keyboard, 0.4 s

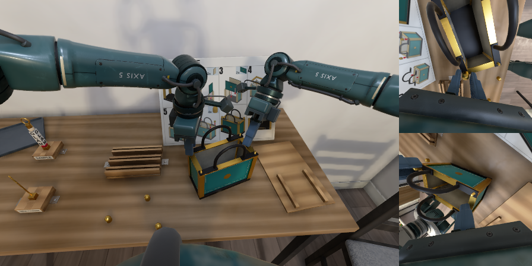R 135 388 375, -32 85 -42, 52 53 68, 0. L -24 382 349, -1 100 0, -17 0 -98, 21. Base. Head -9 43. Camera 524, 0 69 73, 100 0 0

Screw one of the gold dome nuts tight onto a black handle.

L> q19
